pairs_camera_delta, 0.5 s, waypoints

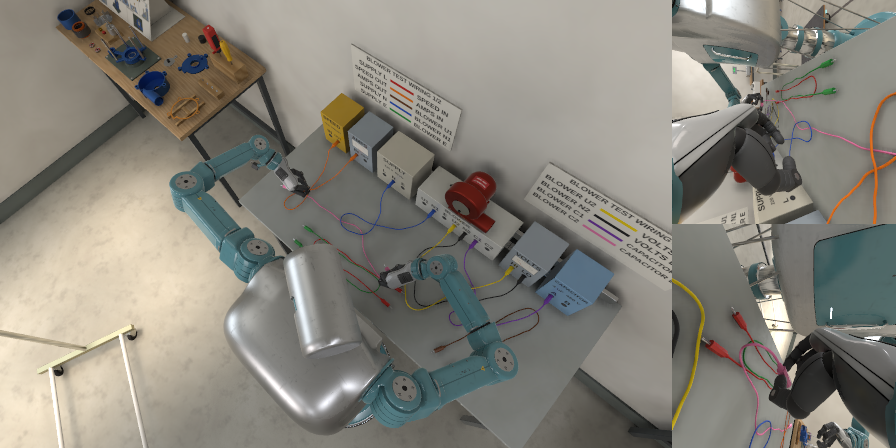R 168 155 1304, -27 -17 95, -84 53 -14, 2, tips 18 34 106, 18 58 107, 7 45 63. L -101 -141 1420, 68 8 73, -36 -83 42, 13, tips 17 -27 107, 17 -67 108, 7 -44 74. Base. Camera 1358, -11 -41 -91

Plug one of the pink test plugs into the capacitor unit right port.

R: position x=+0 y=+0 z=+0 grip=-2 thumb thumb_x=+0 thumb_y=+7 thumb_z=-4 index index_x=+1 index_y=-7 index_z=-4 middle middle_x=+0 middle_y=+0 middle_z=+0 | L: position x=+0 y=+0 z=+0 grip=-1 thumb thumb_x=+0 thumb_y=+0 thumb_z=+0 index index_x=+0 index_y=+0 index_z=+0 middle middle_x=+0 middle_y=+0 middle_z=+0 | base forward=+0 left=-119 turn_left=-0.1
